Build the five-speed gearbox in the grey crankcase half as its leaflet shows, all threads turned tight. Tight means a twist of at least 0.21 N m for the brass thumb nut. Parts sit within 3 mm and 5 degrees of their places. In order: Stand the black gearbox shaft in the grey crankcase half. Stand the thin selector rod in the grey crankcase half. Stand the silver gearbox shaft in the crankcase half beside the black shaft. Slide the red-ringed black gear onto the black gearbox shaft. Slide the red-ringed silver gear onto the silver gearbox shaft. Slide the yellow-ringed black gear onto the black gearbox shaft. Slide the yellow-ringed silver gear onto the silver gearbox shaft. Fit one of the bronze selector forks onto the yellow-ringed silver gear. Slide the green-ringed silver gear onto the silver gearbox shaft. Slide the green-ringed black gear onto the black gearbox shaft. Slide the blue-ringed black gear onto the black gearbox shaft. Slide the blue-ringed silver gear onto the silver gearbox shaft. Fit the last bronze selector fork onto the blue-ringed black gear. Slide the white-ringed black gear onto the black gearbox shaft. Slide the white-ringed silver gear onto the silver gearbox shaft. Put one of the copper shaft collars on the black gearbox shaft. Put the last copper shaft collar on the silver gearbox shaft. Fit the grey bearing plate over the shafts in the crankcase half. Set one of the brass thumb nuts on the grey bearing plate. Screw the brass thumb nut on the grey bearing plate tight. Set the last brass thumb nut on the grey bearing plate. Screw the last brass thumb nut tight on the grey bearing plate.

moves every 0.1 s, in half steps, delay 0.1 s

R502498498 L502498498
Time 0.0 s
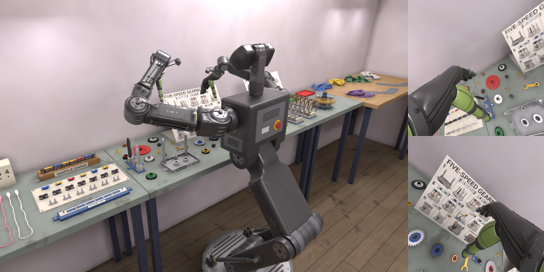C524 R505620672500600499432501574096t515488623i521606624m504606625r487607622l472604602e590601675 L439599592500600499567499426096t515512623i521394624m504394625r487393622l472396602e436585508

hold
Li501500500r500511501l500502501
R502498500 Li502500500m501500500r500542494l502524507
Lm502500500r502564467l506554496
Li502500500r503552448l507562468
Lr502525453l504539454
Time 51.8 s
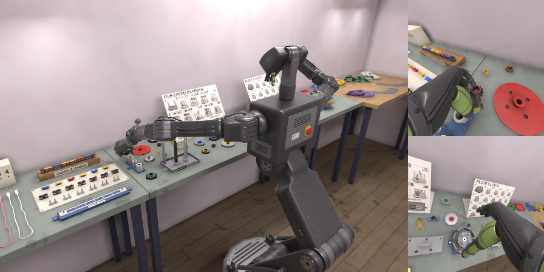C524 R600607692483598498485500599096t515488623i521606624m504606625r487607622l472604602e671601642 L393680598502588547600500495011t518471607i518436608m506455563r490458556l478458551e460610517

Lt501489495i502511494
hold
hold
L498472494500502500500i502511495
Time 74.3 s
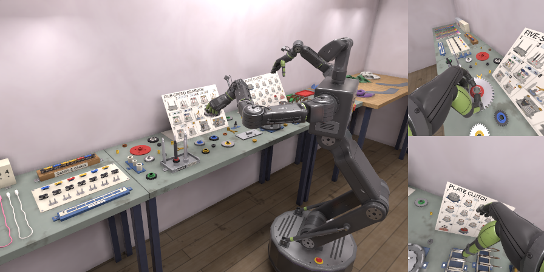C524 R627607751484598492452500588096t515488623i521606624m504606625r487607622l472604602e711601728 L509635631475587543586499550010t517471607i518436608m506455562r490457556l478458551e553609550

L438484411500482502500
L438486413500482502500
L438490413500480502500
L440492413502478502500
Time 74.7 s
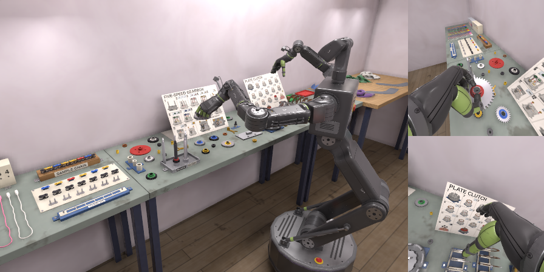C524 R627607751484598492452500588096t515488623i521606624m504606625r487607622l472604602e711601728 L495632613469587540579500562010t517471607i518436608m506455562r490457556l478458551e555608539

L440498413502476500500e509496472
L442506416500474500500e505496484
L447520422500470502500e502502494
L453534432500468502500
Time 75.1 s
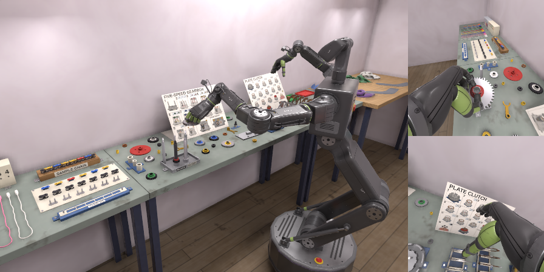C524 R627607751484598492452500588096t515488623i521606624m504606625r487607622l472604602e711601728 L481634594462586534566499575010t517471607i518436608m506455562r490457556l478458551e557607533

L470540453500472502500
L487540477500478502500
L498524492500486502500t503486493
hold
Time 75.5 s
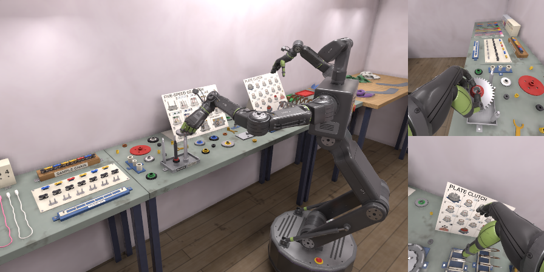C524 R626607751485598492452500588096t515488623i521606624m504606625r487607622l472604602e711601728 L474642586456586527552500585010t517471607i518436608m506455562r490457556l478458551e556610534

hold
hold
hold
hold
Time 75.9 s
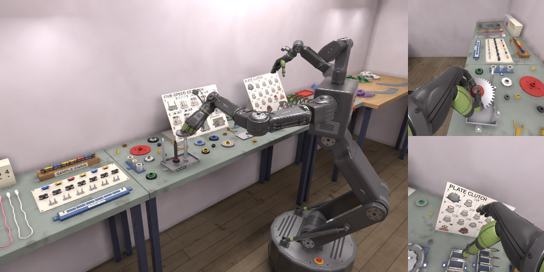C524 R627607751484598492452500588096t515488623i521606624m504606625r487607622l472604602e711601728 L474644586455586526550500587010t518471607i518436608m506455562r490457556l478458551e556611535

hold
hold
L504494500
L504494502
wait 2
L502496498
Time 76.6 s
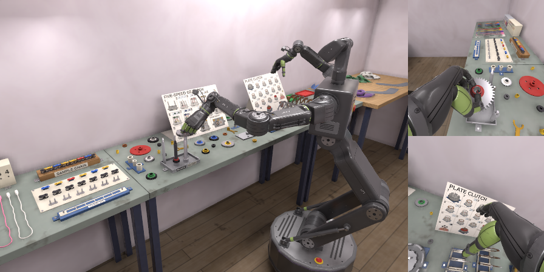C524 R627607751485598492452500588096t515488623i521606624m504606625r487607622l472604602e711601728 L475643586455586526550500587010t518471607i518436608m506455562r490457556l478458551e556611535

L502498498
L502506498502504502500
L502516500502506504500
L504522498500506506500
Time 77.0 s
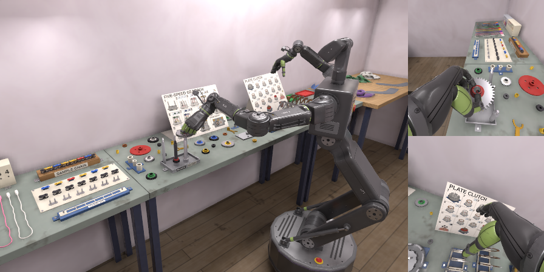C524 R627607751485598492452500588096t515488623i521606624m504606625r487607622l472604602e711601728 L474645586455585527551500586010t518471607i518436608m506455562r490457556l478458551e556611535

L504524500500504504500
L502524498
L502524498
L504522500
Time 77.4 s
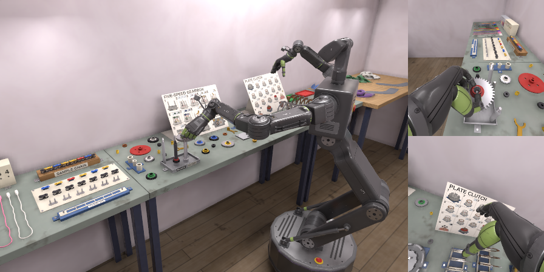C524 R627607751484598492452500588096t515488623i521606624m504606625r487607622l472604602e711601728 L474650586454584528553501585010t518471607i518436608m506455562r490457556l478458551e557614533

L504520500
L502510498t501486493
L502500498
hold
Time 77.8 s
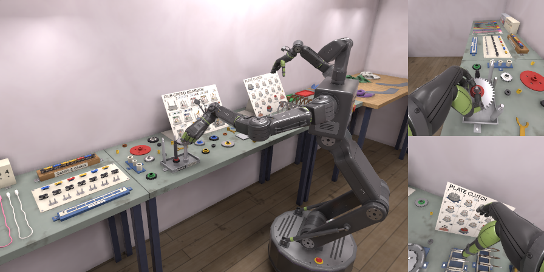C524 R626607751485598492452500588096t515488623i521606624m504606625r487607622l472604602e711601728 L474656586454584528553501585010t518471607i518436608m506455562r490457556l478458551e557616533

hold
L502514500
L502534500e502510502
L504554498e500516506
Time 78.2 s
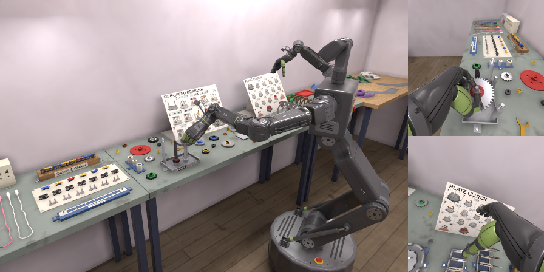C524 R627607751484598492452500588096t515488623i521606624m504606625r487607622l472604602e711601728 L474658586454584528553501585010t518471607i518436608m506455562r490457556l478458551e558617533

L502560498e502520506
L502562498e502522508
L502554500
L504540498
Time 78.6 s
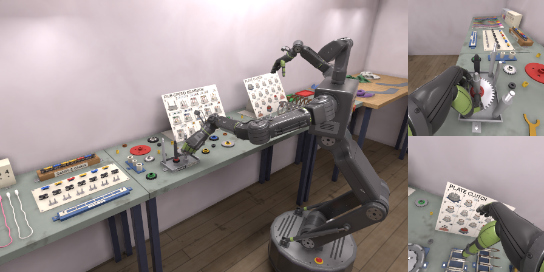C524 R626607751485598492452500588096t515488623i521606624m504606625r487607622l472604602e711601728 L474672586454584529553501585010t518471607i518436608m506455562r490457556l478458551e558621534

L504526498
L502514500
L502512500
L502506500
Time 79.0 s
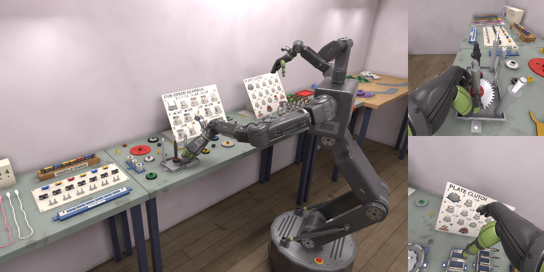C524 R627607751485598492452500588096t515488623i521606624m504606625r487607622l472604602e711601728 L475678586454584528553501585010t518471607i518436608m506455562r490457556l478458551e558624536

hold
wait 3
L502498500t500493497i501507497
Lt500501500i500501500
Lt500502500i500498500
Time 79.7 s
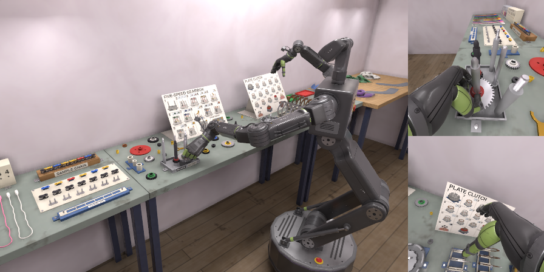C524 R627607751484598492452500588096t515488623i521606624m504606625r487607622l472604602e711601728 L475679586454584528553501585010t518471607i517436608m506455562r490457556l478458551e558625536

Lt500505502i500496500
Lt499508500i499492499m500501503r500501502l500501501
Lt499506500i499492499m500501507r500504504l501502505
Lt499503498i499496499m500502507r500501505l500501504
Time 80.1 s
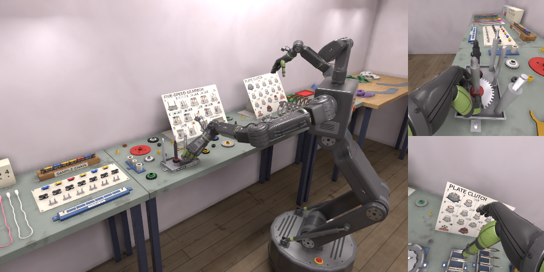C524 R627607751484598492452500588096t515488623i521606624m504606625r487607622l472604602e711601728 L475679587454584529553501585017t517475608i517432608m506455563r490457556l478458551e558625536

Lt500500499m500501507r500501503l501502504
Li500501500m500500505r500499505l500501504
Lt500499500i500501500m500499504l501501504
hold
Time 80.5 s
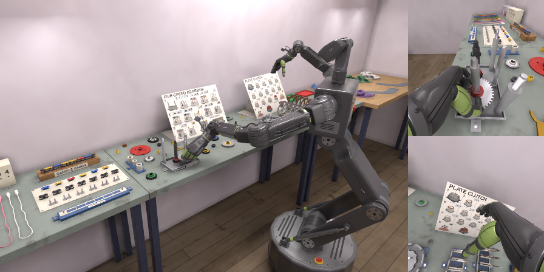C524 R627607751484598492452500588096t515488623i521606624m504606625r487607622l472604602e711601728 L475679587454584528553501585021t517478606i517428608m506457572r490459561l479461556e558625536

Lr500500502
Lm500500501l500500501
Lr500501501
Lr500501501
L500500496
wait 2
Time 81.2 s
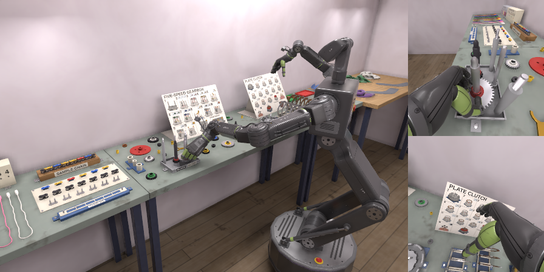C524 R627607751484598492452500588096t515488623i521606624m504606625r487607622l472604602e711601728 L475679586454584528553501585020t517477606i517428608m506456574r490460566l479461559e558625536

hold
L502482498
L502464498
L502450500
